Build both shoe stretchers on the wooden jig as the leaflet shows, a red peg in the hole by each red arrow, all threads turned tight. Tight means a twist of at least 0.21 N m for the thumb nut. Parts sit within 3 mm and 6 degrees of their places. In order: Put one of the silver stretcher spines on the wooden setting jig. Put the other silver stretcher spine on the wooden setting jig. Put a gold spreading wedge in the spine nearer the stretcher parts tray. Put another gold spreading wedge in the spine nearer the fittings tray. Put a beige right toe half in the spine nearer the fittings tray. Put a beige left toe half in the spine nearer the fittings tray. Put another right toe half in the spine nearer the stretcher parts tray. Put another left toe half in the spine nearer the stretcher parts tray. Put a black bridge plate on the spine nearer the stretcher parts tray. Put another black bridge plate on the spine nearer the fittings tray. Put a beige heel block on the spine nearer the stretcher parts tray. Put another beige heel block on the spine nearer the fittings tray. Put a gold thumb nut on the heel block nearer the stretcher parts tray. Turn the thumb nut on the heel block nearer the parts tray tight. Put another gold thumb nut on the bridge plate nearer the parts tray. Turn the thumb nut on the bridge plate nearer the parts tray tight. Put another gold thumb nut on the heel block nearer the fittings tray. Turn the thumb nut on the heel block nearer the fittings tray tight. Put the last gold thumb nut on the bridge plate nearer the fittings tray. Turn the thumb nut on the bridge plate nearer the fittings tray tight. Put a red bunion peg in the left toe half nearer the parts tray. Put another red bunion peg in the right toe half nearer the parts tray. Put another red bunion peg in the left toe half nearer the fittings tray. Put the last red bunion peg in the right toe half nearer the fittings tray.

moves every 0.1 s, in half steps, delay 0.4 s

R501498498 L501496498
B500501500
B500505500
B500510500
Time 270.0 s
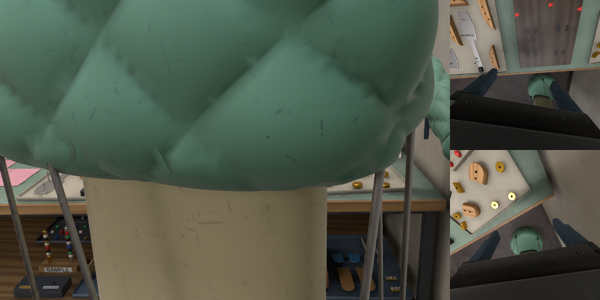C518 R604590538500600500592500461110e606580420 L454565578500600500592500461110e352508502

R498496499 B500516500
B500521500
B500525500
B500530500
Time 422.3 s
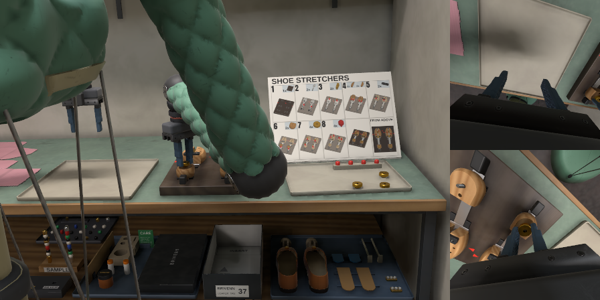C518 R463614579500600500429500430025e508579462 L387592603500600500600500490070e271508563

R501496498500474500500
R501496498500430500500e555466530
R501494498502398499500
R501496498500392500500
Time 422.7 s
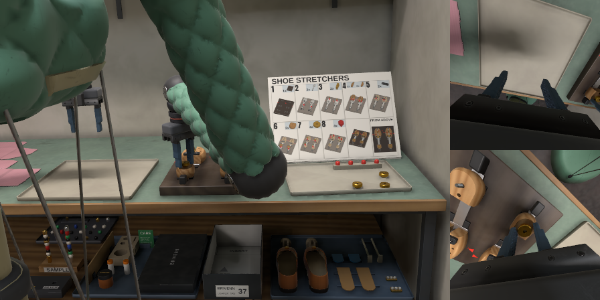C518 R463615579500600500429500430034e508579462 L387592603500600500600500490070e271508563

R501498498500390500500e565448544
R501496498501388502500
R501494498499386502500
R499496498498390501500e549446546
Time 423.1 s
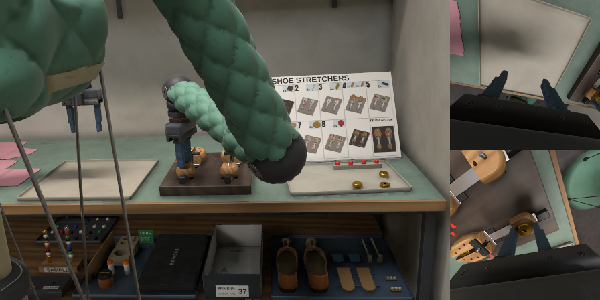C518 R463614579501600500486500401034e522571467 L387592603500600500600500490070e271508563

R501496498500390500500
R501496498500390500500
R501496498500390500500e533446542
R501496498499390502500
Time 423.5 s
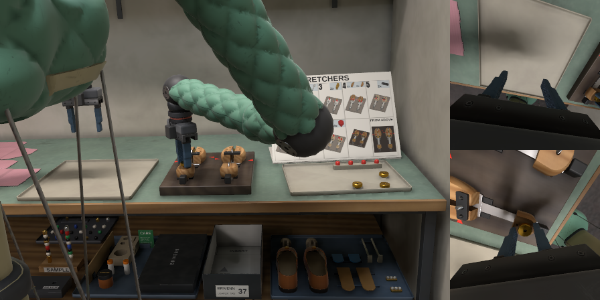C518 R463614579501600500565500424034e535560475 L387592603500600500600500490070e271508563

R501496498499388502500
R499496498500392500500
R499494498500390500500e519448542
R501496498500388500500
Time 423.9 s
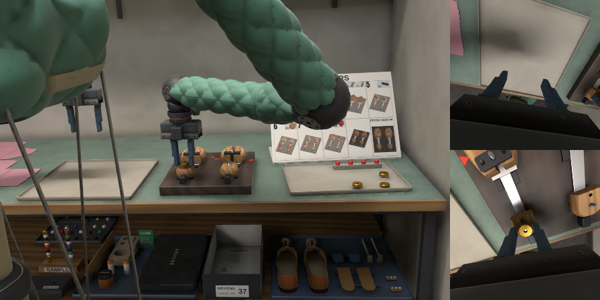C518 R463614579500600500600500497034e544548482 L387592603500600500600500490070e271508563

R501496498500392500500
R501496498500392500500
R501496498500388500500e507452540
R501498498498390501500
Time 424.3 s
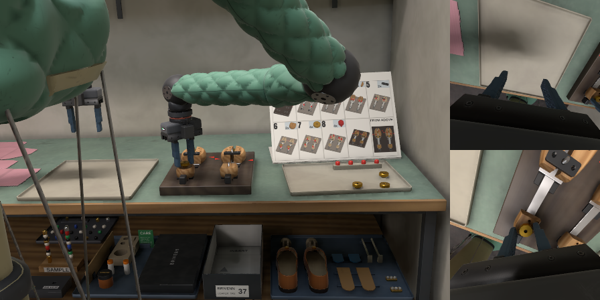C518 R463614579500600500569499572034e550537489 L387592603500600500600500490070e271508563

R501496498498390501500
R501496498500388500500
R501496498500406500500e499462532
R499496498500440500500
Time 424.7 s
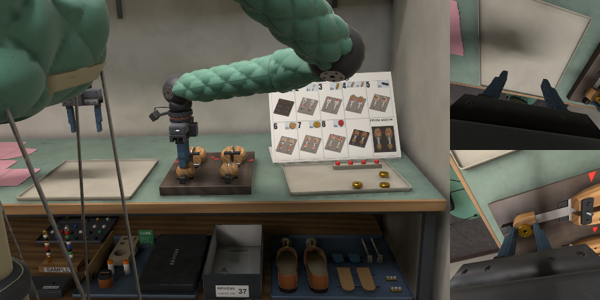C518 R463614579500600500494500600034e553527496 L387592603500600500600500490070e271508563

R501496498500468500466
R501498496
hold
hold
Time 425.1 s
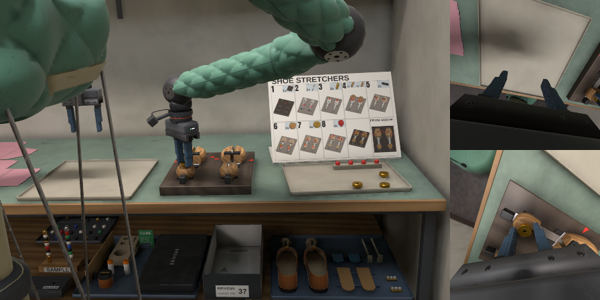C518 R463614579501600500433500575034e554519501 L387592603500600500600500490070e271508562

hold
hold
R501498498501524502500
R501498498501570502500
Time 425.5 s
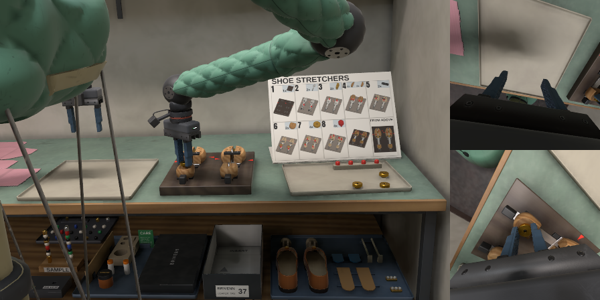C518 R463614579500600500429500571025e554518501 L387592603500600500600500490070e271508562

R501498498500600500500
R499498498500610500500e484544482
R499498498502612499500
R499498498502612499500
R499498498500610500500
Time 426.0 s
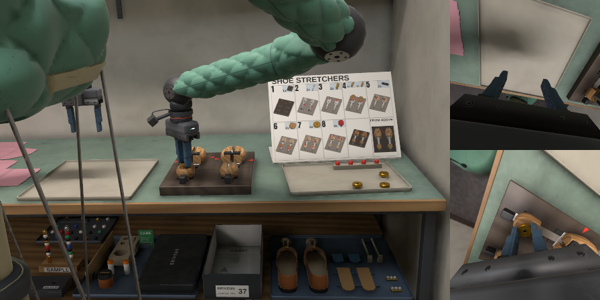C518 R463614579500600500457500590025e553524497 L387592603500600500600500490070e271508562

R499500498500612500500e476548476
R501500498502612499500
R501498498502610499500
R501498498500612500500e470550475
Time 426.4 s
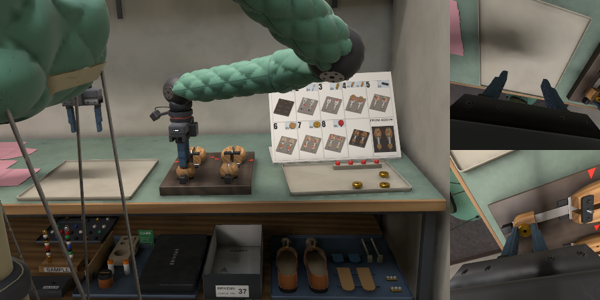C518 R463614579500600500539500592025e551534491 L387592603500600500600500490070e271508562

R499498498500612500500
R499498498500610500500
R499498496500612500500
R501498498500610500500e456548477
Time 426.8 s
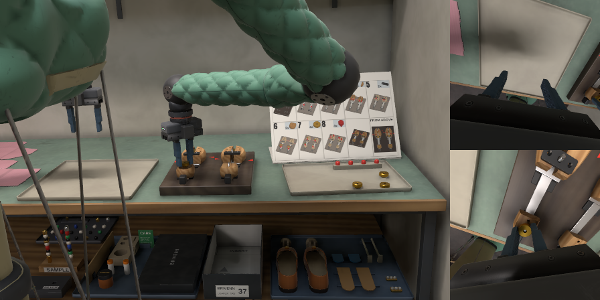C518 R463614579500600500595500533025e546545484 L387592603500600500600500490070e271508562

R501498498500610500500
R499498498500610500500
R499498498500612500500e441550477
R499500498500612500500
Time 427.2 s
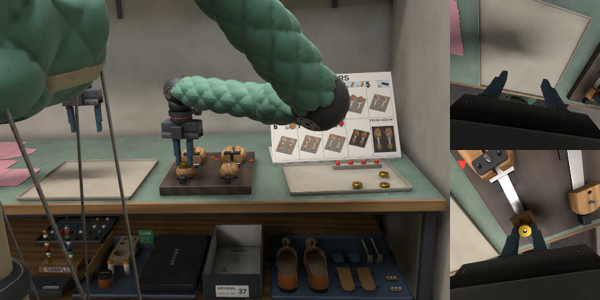C518 R463614579500600500587500451025e538556477 L387592603500600500600500490070e271508563

R501500498499614498500
R501500498499596498500e439540484
R501500498500566500500
R501500498500538500500
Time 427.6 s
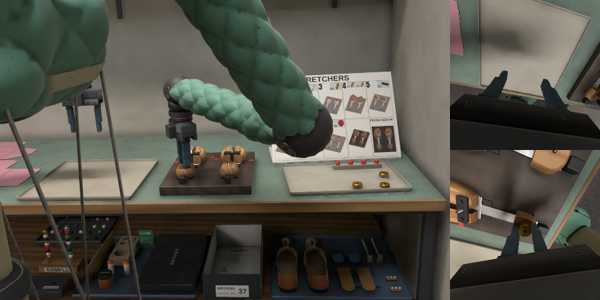C518 R463614579500600500523500403025e527567470 L387592603500600500600500490070e271508563

hold
hold
hold
R499500498502502499510
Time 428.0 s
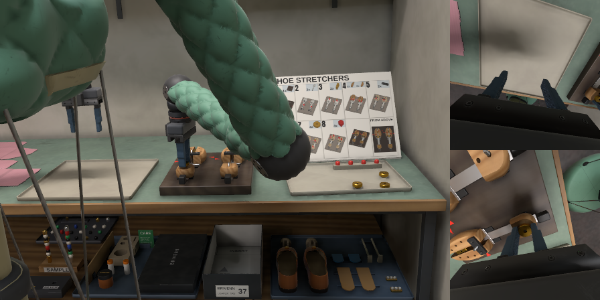C518 R463614579500600500466500406026e518573466 L387592603500600500600500490070e271508563

R499500498502502499508
hold
R499498498500502500500
R501484498
R501464498
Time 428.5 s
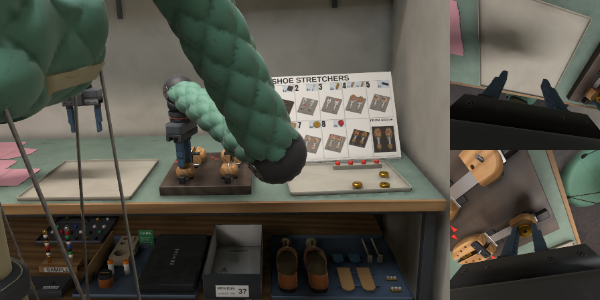C518 R463614579500600500462500407027e518574465 L387592603500600500600500490070e271508563

R521452494500490500500
R557454490500472500500e558470506
R589466484500460500500e582458495
R605482480500456500500e587456483
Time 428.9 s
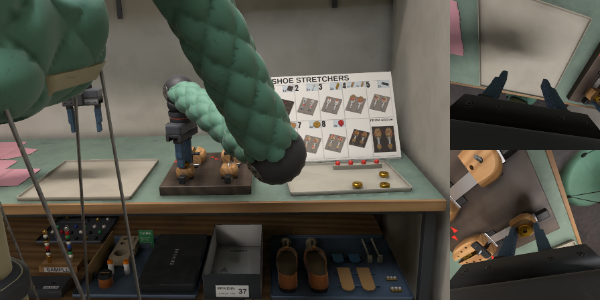C518 R463613579500600500461500408034e518573466 L387592603500600500600500490070e271508563

R608492479500454500503e581454478
R605498480501454502500e575456478
R603498482500456500504e571454479
R603498481500456500500e567452479
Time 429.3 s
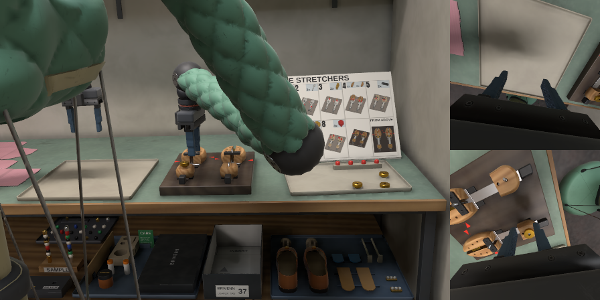C518 R476605576501600500482500402034e534566463 L387592603500600500600500490070e271508563

R606496479500454500500e566450475
R605498480500456500500e560452476
R605496482500456500504
R605496482500454500500
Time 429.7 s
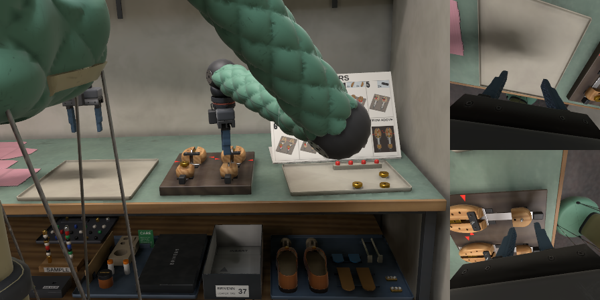C518 R499605573500600500517500401038e551556455 L387592603500600500600500490070e271508562

R605498480500454500500
R606498479500454500500
R605498480500456500500
R605498480500456500500
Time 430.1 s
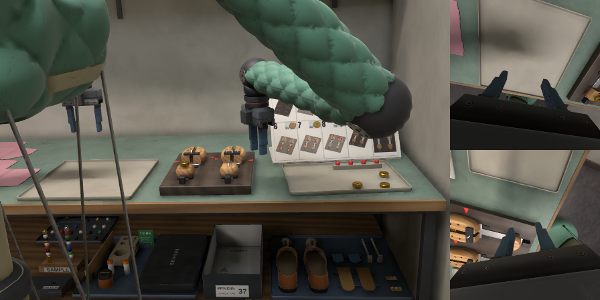C518 R522604569500600500549500413042e564545448 L387592603500600500600500490070e271508562

R607498481500454500500
R605500482500454500500e529460492
R603506481500454500500e526464495
R603514481500456500500e518472497
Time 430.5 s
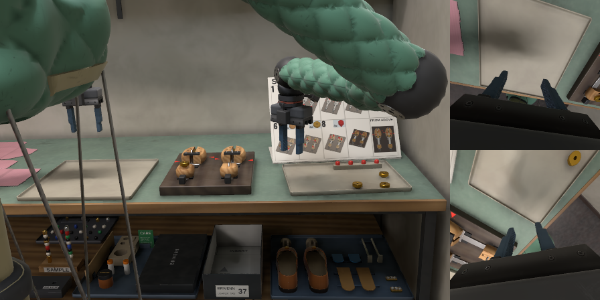C518 R545605565500600500575500434042e574535441 L388592603500600500600500490070e271508562

R595532483500458500500
R583550484500462500500
R557554488501472498500
R527548494501482498500
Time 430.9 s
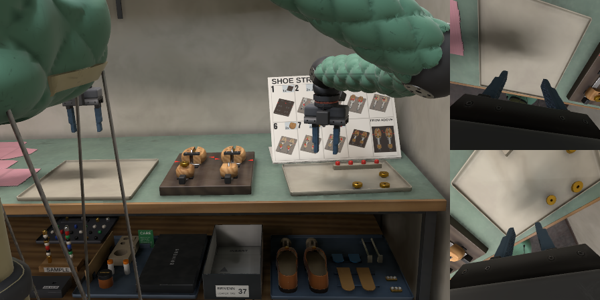C518 R568606561500600500593500464042e580527436 L388592603500600500600500490070e271508562

R507532496500490500500
R499514498500496500500
hold
R498496499
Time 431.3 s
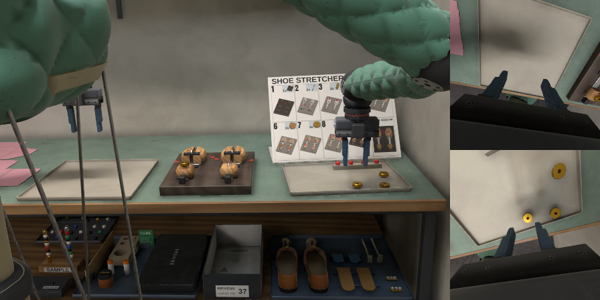C518 R584617559500600500599500488042e580527436 L388592603500600500600500490070e271508562

hold
hold
R498520501
R498542501500502500500
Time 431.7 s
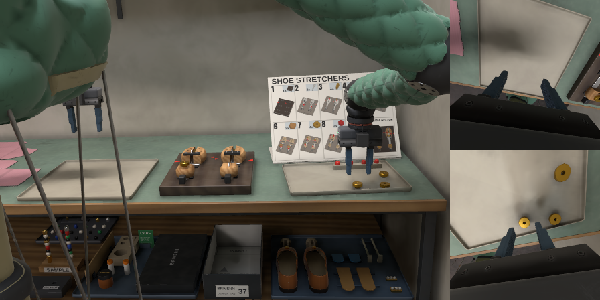C518 R584620559500600500600500491042e579528437 L388592603500600500600500490070e271508562

R498544499
R500526500502502499460
R499512498502502499460
R497502497500500500460
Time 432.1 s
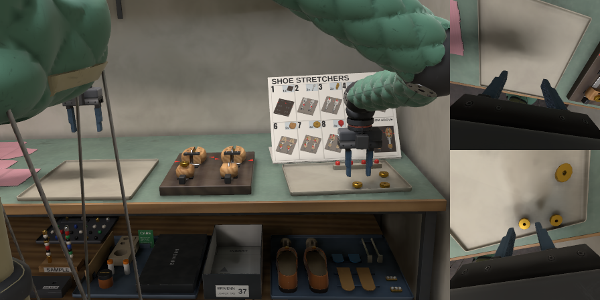C518 R584625559500600500600500491042e578530438 L388592603500600500600500490070e271508562

R499496498500500500472
R499492498
R499472498
R496446499499496498500
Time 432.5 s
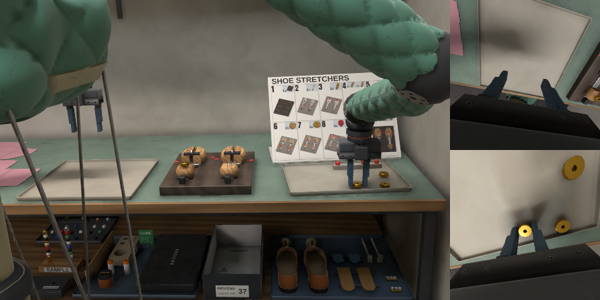C518 R584629559500600500599500490027e576532439 L388592603500600500600500490070e271508562

R487418504500482500500
R472404510500464500500e520464513
R446414522500448500500
R422432531498434501500
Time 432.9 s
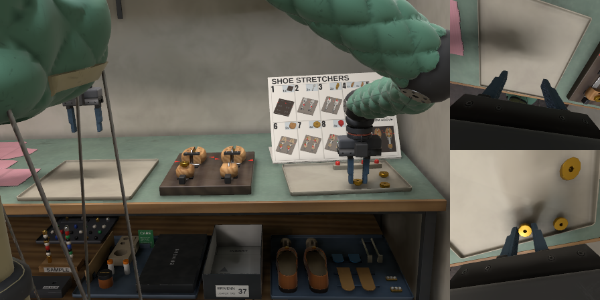C518 R584624559500600500600500491027e578530437 L388592603500600500600500490070e271508562

R405452538498426501500
R400468542500422500500
R396482543500420500500
R397490540500422500500
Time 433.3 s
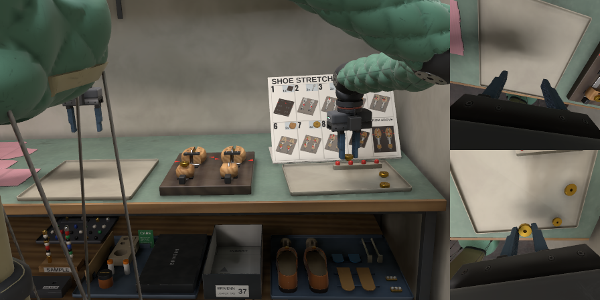C518 R573606563500600500596500527027e581523440 L388591602500600500600500491070e271508562

R394492543501420502500e474506576
R397496540500420500500
R395496541500420500500
R395498541500420500500
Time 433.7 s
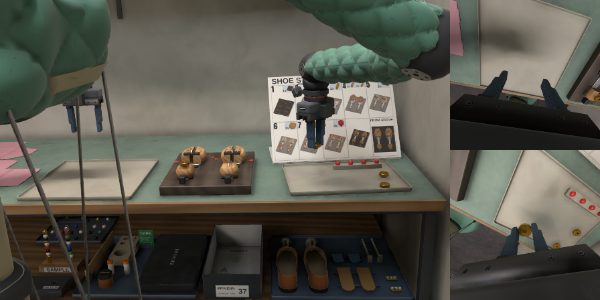C518 R551602573500600500564500577027e578524451 L388592603500600500600500490070e271508562

R399496540500422500500
R398496542501420502500
R399498540501420502500
R399496540502422499500e452494587
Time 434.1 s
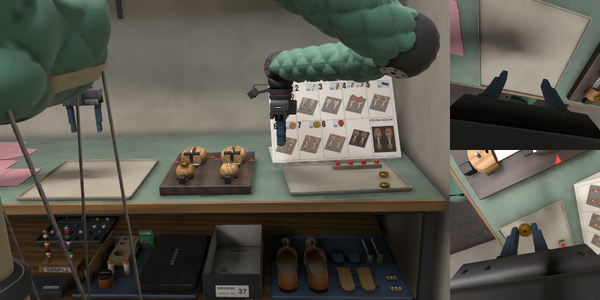C518 R528602582500600500510500600027e573525466 L388592603500600500600500490070e271508562

R399496540502422499500
R400496542500420500500
R395496541501420502500
R399496540501422502500
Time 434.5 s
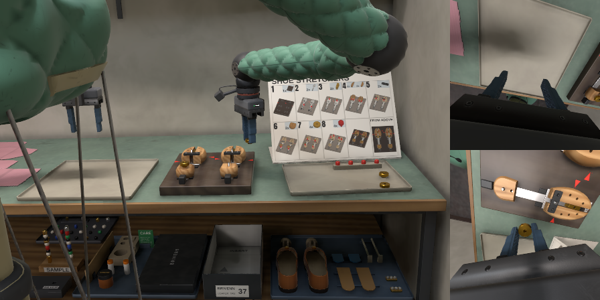C518 R506602592500600500451500587027e565524482 L387592603500600500600500490070e271508562

R397496540500420500500
R407496538500428500500
R424494531502442501500
R449496519502458501500
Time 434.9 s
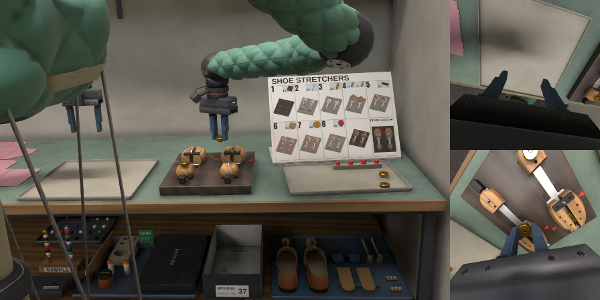C518 R483602602500600500410500543027e553523499 L387592603500600500600500491070e271508562

R477496507500478500500
hold
R501498496
hold
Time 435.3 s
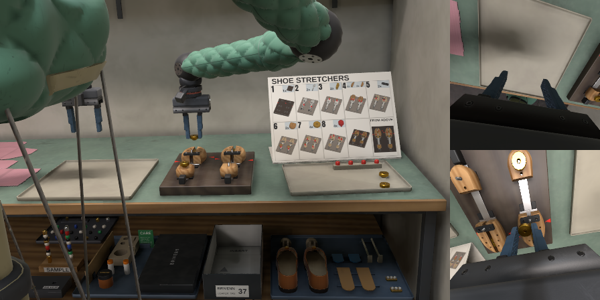C518 R467602609500600500400500501027e543521510 L387592603500600500600500490070e271508563

R499496498
hold
hold
hold
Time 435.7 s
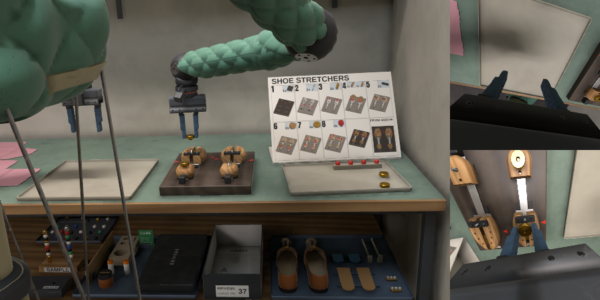C518 R466602609500600500400500498027e542521511 L388592603500600500600500490070e271508562

R503496495
hold
hold
hold
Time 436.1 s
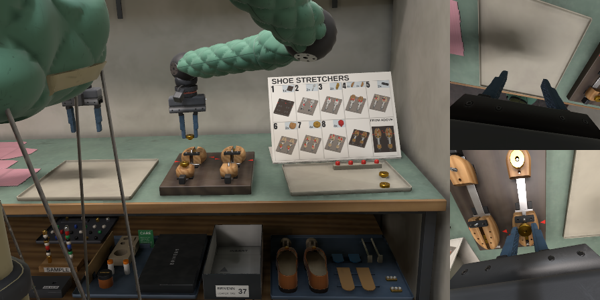C518 R466602609500600500400500498027e542521511 L387592603500600500600500491070e271508562

R501516498
R501536498
R501534498
R502522499
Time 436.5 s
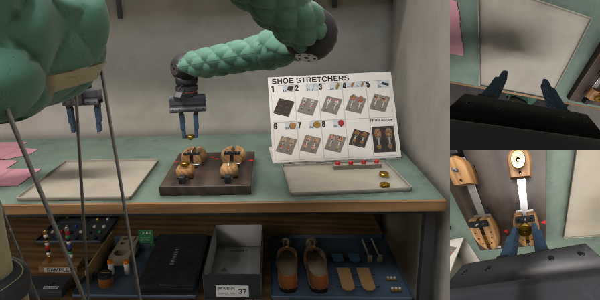C518 R466602609500600500400500498027e542521511 L387592603500600500600500490070e271508562

R501514498
R501510496502500499500
R501508498
R501510498500506500500
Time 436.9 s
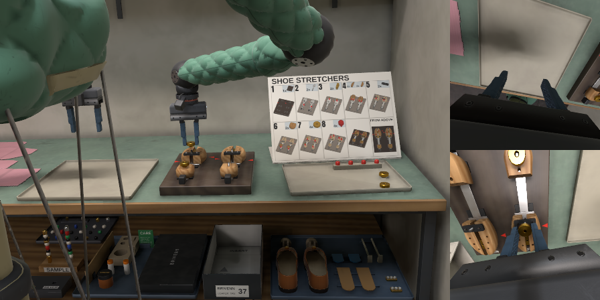C518 R466609609500600499400500498027e540524511 L387592603500600500600500490070e271508562

R501508498501546502500
R501500498502590501500e482528495
R502498499502610499500
R502498499500614500500
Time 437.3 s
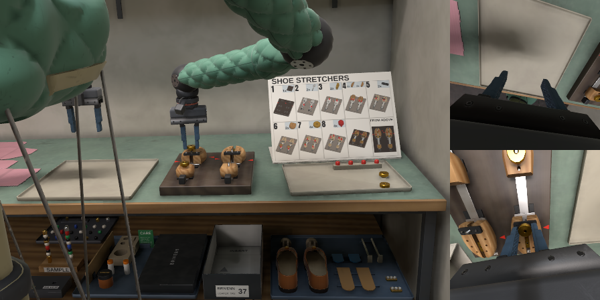C518 R466612609501600500400501500027e539525510 L387592603500600500600500490070e271508562

R502498499502612499500
R501498498502612499500
R501498498500614500500
R501498498500614500500
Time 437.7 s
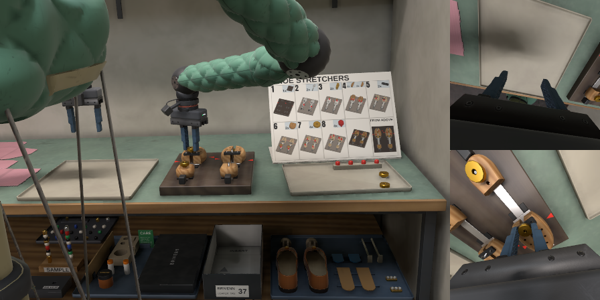C518 R466612609500600500427501568027e537532507 L387592603500600500600500490070e271508562

R501498498502612499500e466538489
R501498498502612499500
R501498498502614501500
R501498498502614501500
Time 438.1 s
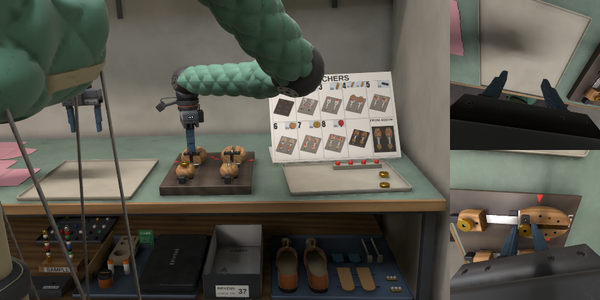C518 R466612609500600500503500600027e533541502 L387592603500600500600500490070e271508563

R501498498500612500500
R501498498500612500500e452536493
R499498498500612500500
R501498498500612500500
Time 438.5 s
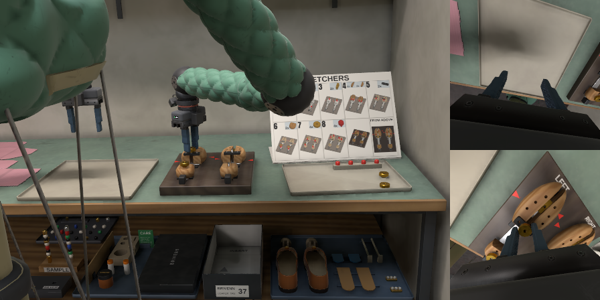C518 R466612609500600500577500563027e526550497 L387592603500600500600500490070e271508563

R499498498500614500500
R499498498500612500500
R499498498502612499500e438532493
R499498498502612499500
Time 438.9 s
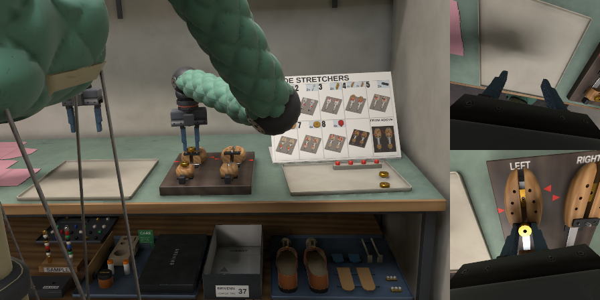C518 R466612609500600500599500484027e517559492 L387592603500600500600500490070e271508563

R499498498501612502500
R499498498501612502500
R499498498502612499500e425522499
R500498500502608499500
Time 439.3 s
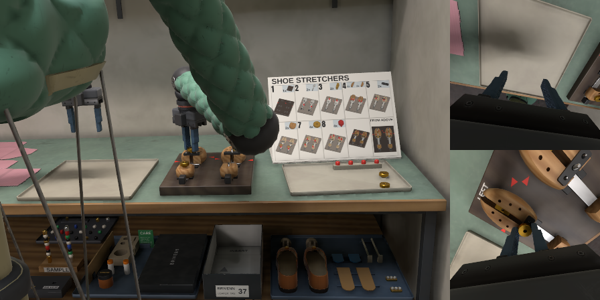C518 R466612609501600500552500415027e504568488 L387592603500600500600500490070e271508563

R500498500500578500500
R500498500502548499500
R500498500502522501500
hold
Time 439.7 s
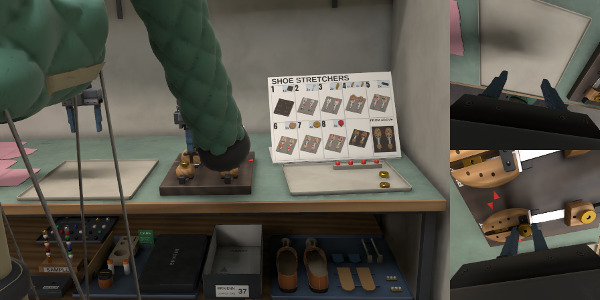C518 R466613609500600500473500404027e489574485 L387592603500600500600500490070e271508563

hold
R500498500500498500510
R500498500500498500507
R499498498502498499500
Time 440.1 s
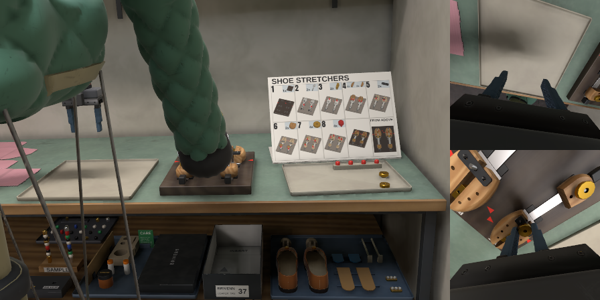C518 R466613609500600500451500413027e483576484 L387592603500600500600500490070e271508563

hold
R499494498500490500500
R499494498500450500500e539482520
R501496498500406500500
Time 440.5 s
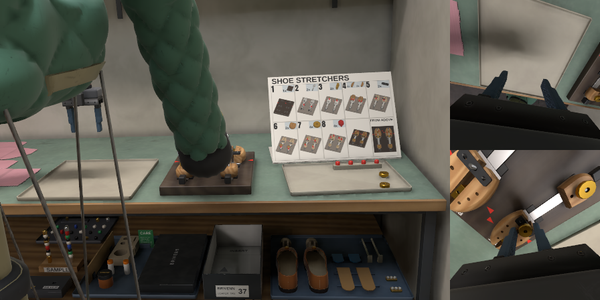C518 R466613609500600500451500413034e483576484 L387592603500600500600500490070e271508563

R503498497500386500500
R502498499501380502500e575460530
R501498498501382502500
R501496498500380500500
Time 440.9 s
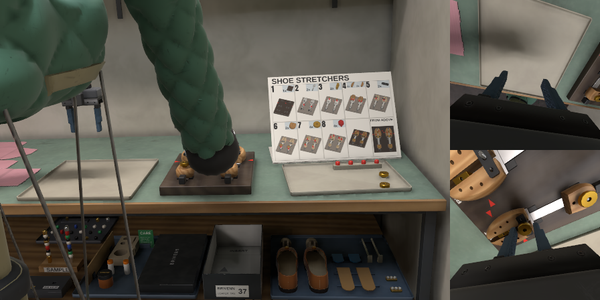C518 R466613609501600500485500401034e491573485 L387592603500600500600500490070e271508563

R499494496498378501500
R501494496498382501500
R501496498501382502500e552450535
R501498498499384502500
